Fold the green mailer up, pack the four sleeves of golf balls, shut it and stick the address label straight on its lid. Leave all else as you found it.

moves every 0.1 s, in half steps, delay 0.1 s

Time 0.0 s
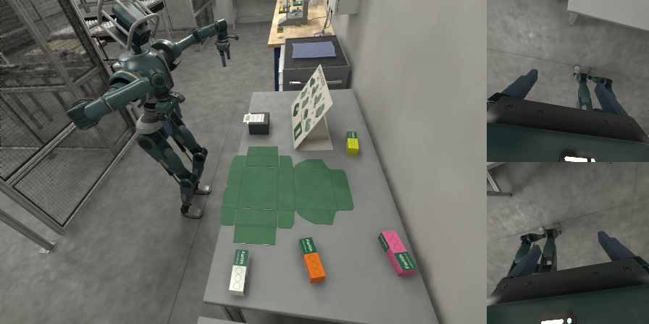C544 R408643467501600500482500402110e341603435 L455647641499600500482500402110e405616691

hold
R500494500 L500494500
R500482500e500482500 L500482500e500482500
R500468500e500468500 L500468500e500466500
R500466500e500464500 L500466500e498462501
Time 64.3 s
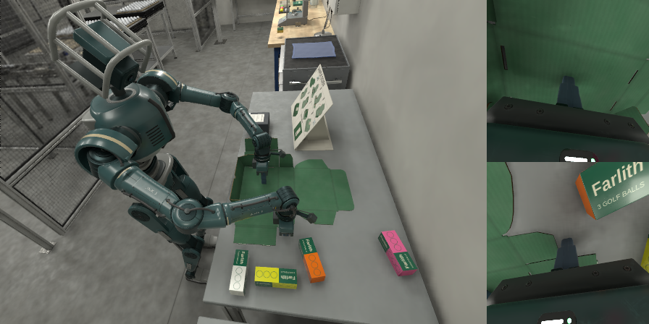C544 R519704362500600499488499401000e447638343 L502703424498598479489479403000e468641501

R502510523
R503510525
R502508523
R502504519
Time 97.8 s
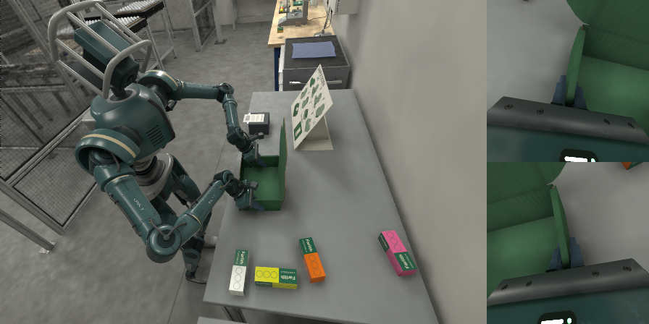C544 R499700389560580496492501400010e431645326 L505701450555583494493498400009e460641525

hold
hold
hold
hold
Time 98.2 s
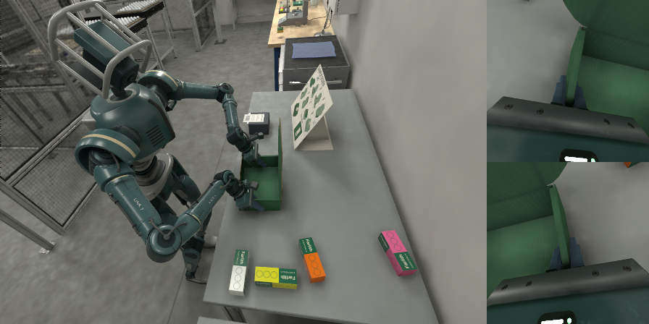C544 R499700390559580496492501400010e431645327 L505701450555583494493498400009e460641525

hold
R509540491499502494490 L504502500501500497521
R507536492 L503500501500500500500
R508532494498500496500 L503498501
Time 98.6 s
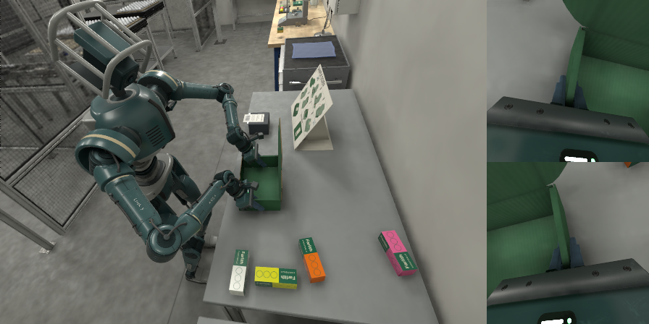C544 R499700389559581496492501400009e431645326 L505700450555583494493498400019e460641526

R506528495 L504494498e503490501
R506522495 L501478497500500500500e505482502
R505518497 L495458498502500504500e507476505
R505514497501500497500 L481432502503498512500e511464508
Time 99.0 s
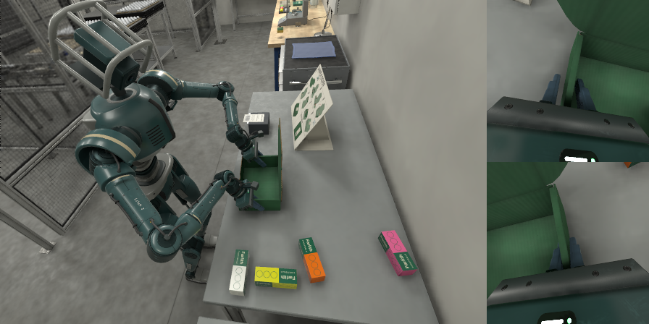C544 R499700390559581496492500400009e431645327 L503693450554584495493498400030e461638526

R504510498501500497521 L469410509506498522500e514450506
R504506498 L463406525506500535500
R504502500499500498500 L465412542506506544500
R503498501 L480434561506522539500
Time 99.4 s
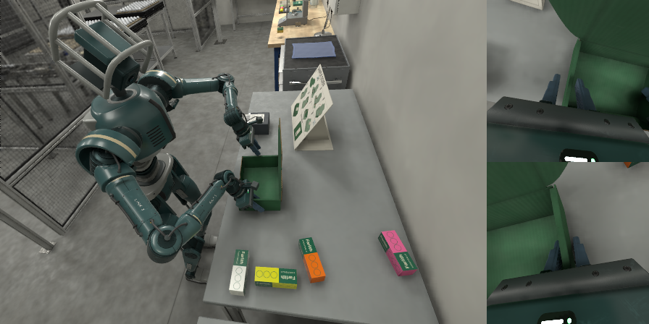C544 R499700390558581496493500400030e431645326 L496674457532595497489500401030e462627530

R503492501 L496456575507540528500
R499470498501500502500 L505470584504548522500
R492444497501500511500e511466490 L506476581503546521500
R480416490501500526500e518442487 L503484552502528513500
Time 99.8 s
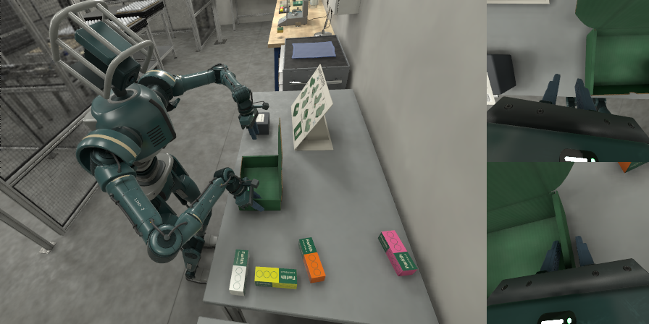C544 R498691389554584496492500400030e432641325 L497667473516598492458499409030e455621543

R469398482501498539540 L501496520502510504500
R467408469498488541540
R473432458497474535540
R485462450494460525535
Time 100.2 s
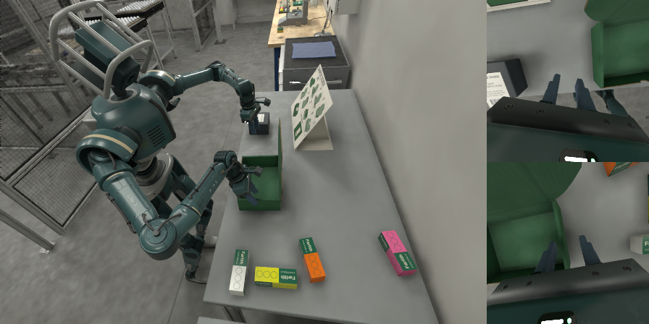C544 R492674382531595500506498400057e433629321 L497667474516598492456500410030e453620545

R495482444493450517500
R502492444493446512500
R503492443492444511500
R502492444491444509500
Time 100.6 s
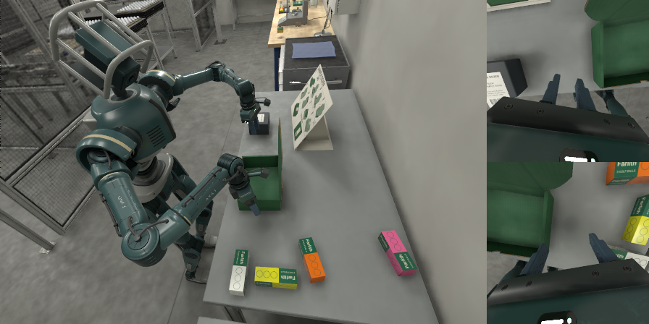C544 R492672370521598504545494411078e427625315 L497667474516598492456500410030e453620544

R501492442493444508500
R503492441494444510500
R503492441492444511500
R503492441491444509500
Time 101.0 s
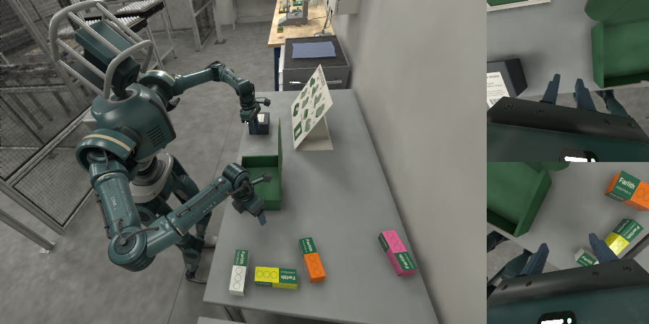C544 R492670357512599506577494437078e423622313 L497667474516598492456500410030e453620544

R501492442491444509500
R503492441491444509500
R503492441491444509500e502484499
R502492439491444509500
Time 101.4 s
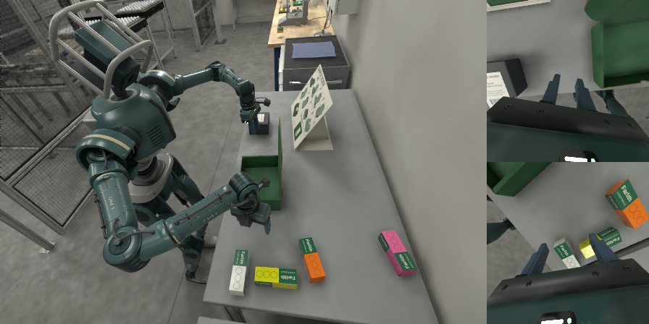C544 R492668346505600503595497468078e422620312 L497667474516598492456500410030e453620544

R502492444493448508500
R500496464496466506500
hold
L500500500
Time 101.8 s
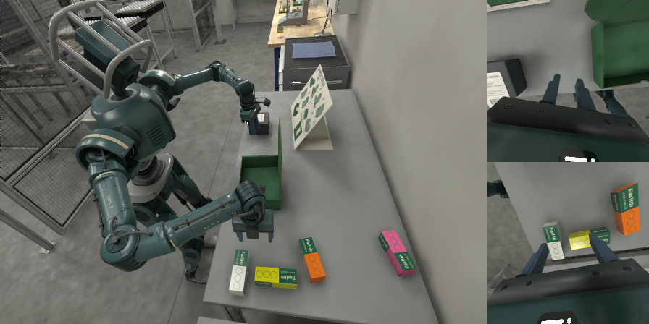C544 R492667338500600501600500493078e422619312 L497667474516598492456500410030e453620544

hold
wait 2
R498498501 L500498500
R499496503 L498498501
hold
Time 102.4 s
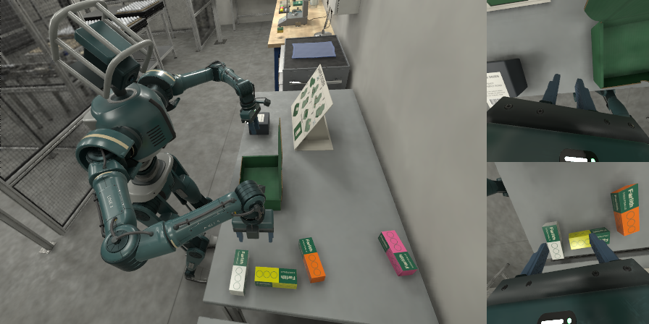C544 R492667339500600501600500493078e422618312 L497667474516598492456500410030e453620544

hold
hold
B501499503
L500500500 B503493514
B507485530
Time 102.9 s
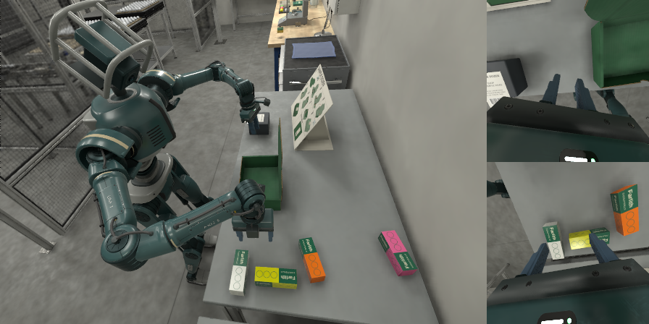C544 R493667339500600501600500494078e425618311 L497667475516598492457500410030e452620545

R499502498 B512477545
B515473553
B515472554
B512476548
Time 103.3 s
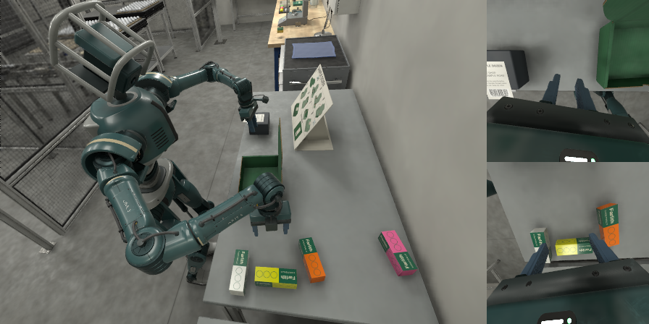C544 R512667346500600501600500509078e447618308 L495667481517598495471500404030e441620543

B509482535
B505491518
hold
hold
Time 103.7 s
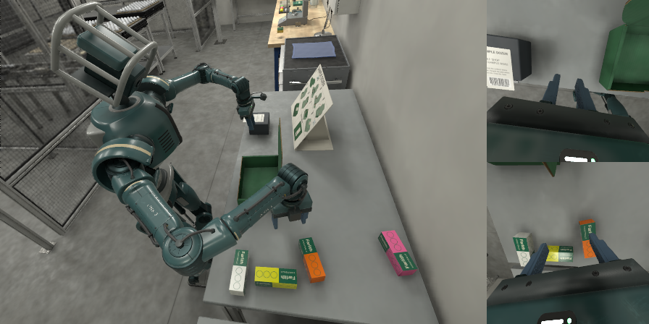C544 R520667350500600501599500516078e458618308 L494667483517598496478500402030e435620542

hold
hold
hold
R534520470 L497500499
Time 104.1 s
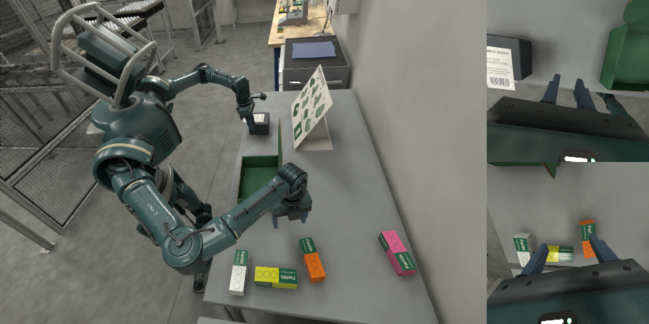C544 R519667350500600501599500516078e457618308 L494667484517598496478500403030e435620542

R566540439 L494500501500502500500
R577550429500502500500 L497500499
R571546435
R546530458
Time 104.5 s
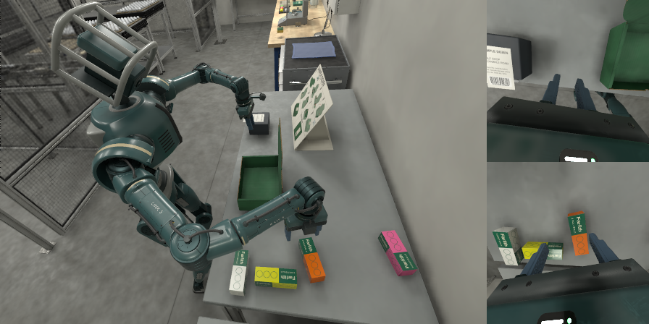C544 R534676337499600501599500515078e462621314 L493667483517598496477500403030e435620542

R522514481
R508504494
hold
hold
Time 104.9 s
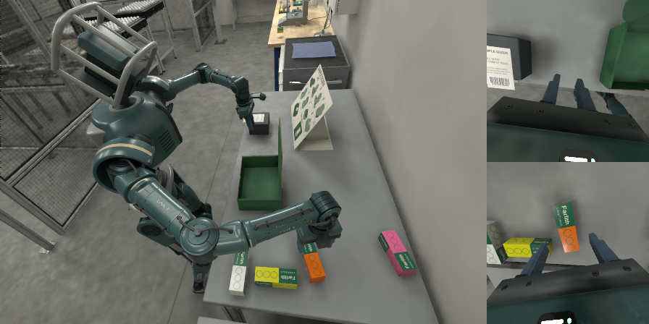C544 R537677335500600501599500515078e464622316 L493667483517598496477500403030e435620542

hold
R501538497498502501500
R502576495
R501582497500502500500 L500500500
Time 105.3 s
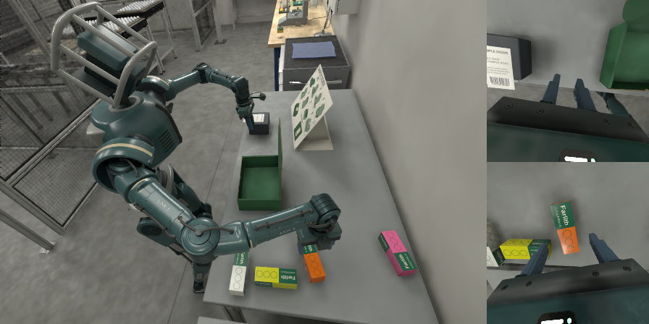C544 R537688334499600500599501514078e464625317 L493667483517598496477500403030e435620542

R501566497502502499460
R500556500500500500460
R500550500499500498460e504514509
R500530500499500498468
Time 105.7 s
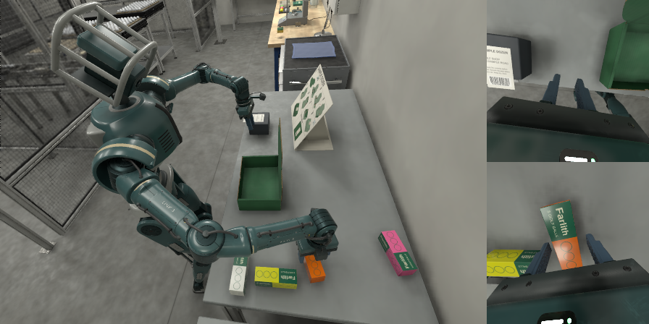C544 R537699334500600500599500513054e465630319 L493667483517598496477500403030e435620543

hold
hold
hold
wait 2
R501448502
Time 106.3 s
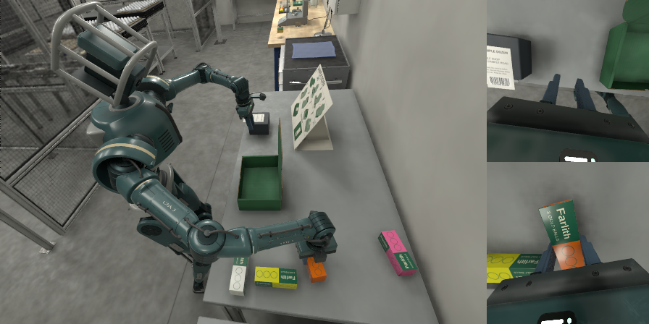C544 R537699334500600500599500513044e465630319 L493667483517598496477500403030e435620543

R499398503
R488382508500506500500
R468404517501514502500
R440444536501528502500
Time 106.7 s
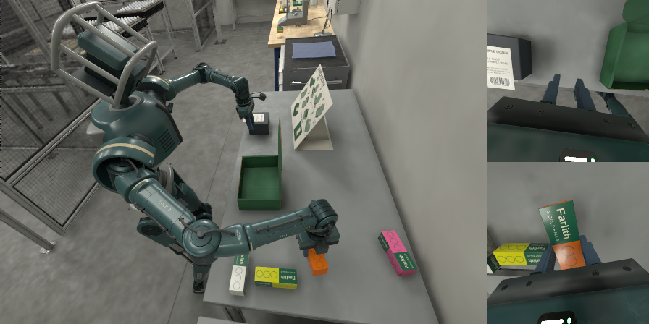C544 R535681335500600500599500510044e462623314 L493667483517598496477500403030e435620543

R413476555500542500500e455488453
R400494568500550500500
R400498577501552502500
R404502586501552502500
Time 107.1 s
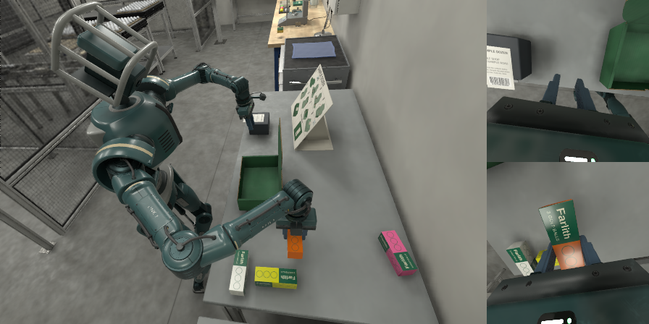C544 R515675349501600500597499475044e453621305 L493667483517598496477500403030e435620543

R411502592501554502500
R422500600501554502500
R432500606501552502500
R445500616501552502500e550510549
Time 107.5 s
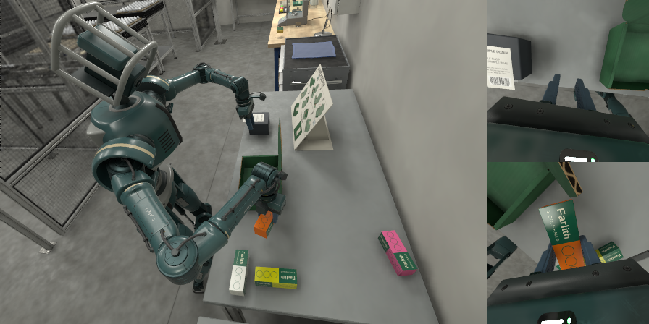C544 R499676367501600500583499444044e456624308 L493667483517598496477500403030e435620542

R457500618501552502500
R472498622500552500500
R485500625500552500500
R497500626500552500500
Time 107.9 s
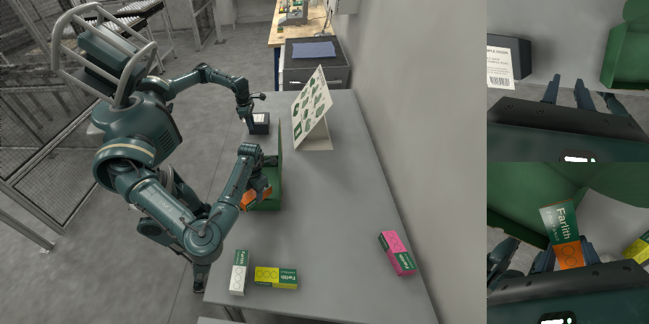C544 R491676393500600499556500417044e469627325 L493667483517598496477500403030e435620542

R508500627502552499500
R520498624502552499500
R528498622501552497500
R534498617501550497500e524498617
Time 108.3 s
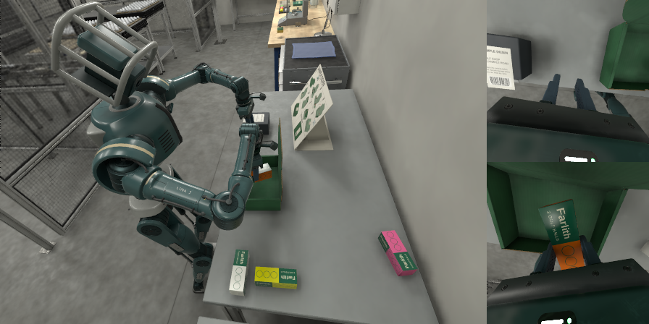C544 R494676419499600500521500402044e479630350 L493667483517598496477500403030e435620542

R535498605501544497500e515490608
R526498567502530499500
R512500530502514499500
R505500506
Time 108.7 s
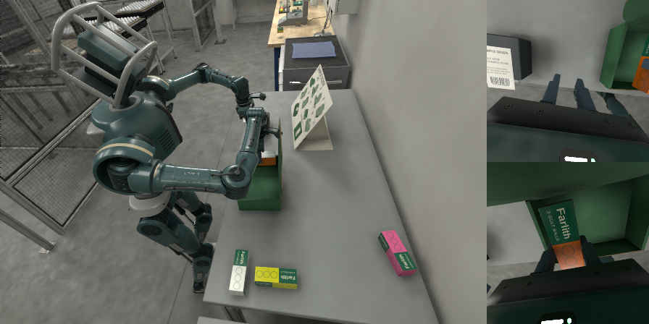C544 R499676438499600500494500400044e481629366 L493667484517598496477500403030e435620543

hold
hold
hold
hold
hold
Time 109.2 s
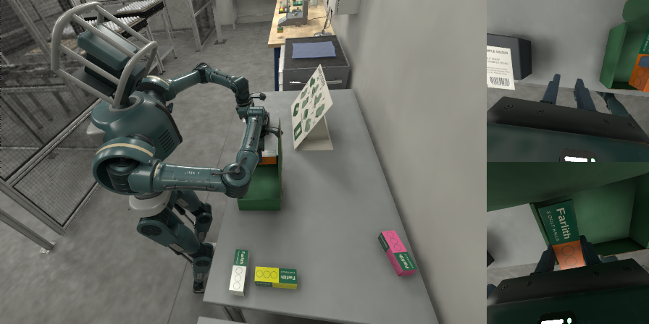C544 R500676438500600500493500400044e481629366 L493667483517598496477500403030e435620543

R501498497
hold
hold
hold
R504544503
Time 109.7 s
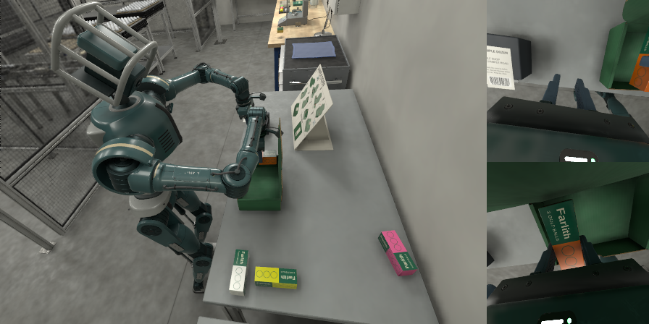C544 R500676438500600500493500400044e481629366 L493667483517598496477500403030e435620543

R508588503
R505596502
R503576501
R498556501
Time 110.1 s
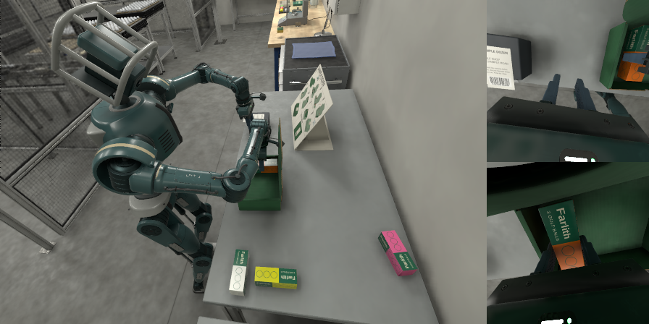C544 R501693438500600500493500400044e478638367 L493667483517598496477500403030e435620543

R498540501500500500514
R500522500500500500507
hold
hold
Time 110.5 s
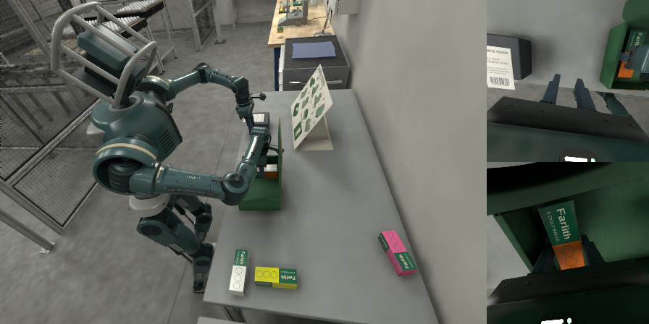C544 R501699438500600500493500400051e477640367 L493667483517598496477500403030e435620543

hold
hold
R500462500e509476496
R500422500500500500521e514458493
R498400492499502498500e516452488
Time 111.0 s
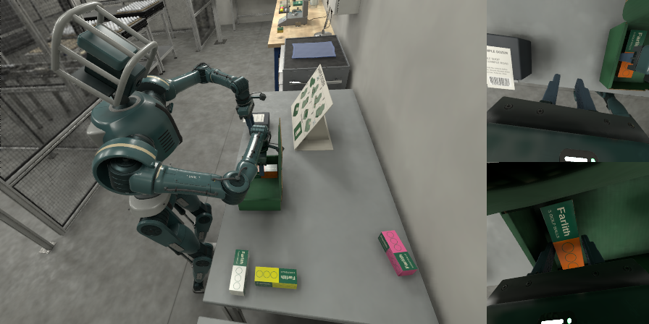C544 R501691438500600500493500400057e479636366 L493667483517598496477500403030e435620543

R494404478497506499500
R481432443496520497500
R467466405494534496500
R460488380491542495500
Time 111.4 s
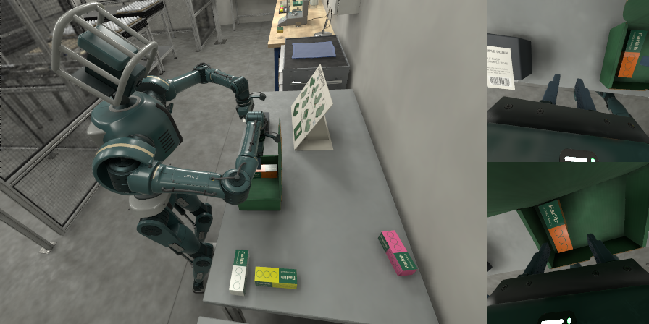C544 R497676427502600498479498402072e480630355 L493667484517598496477500403030e435620543

R460494375488544494500e479484392
R461496374488546494500e473472393
R463494373490546494500e462478394
R466496370491544495500e450484391
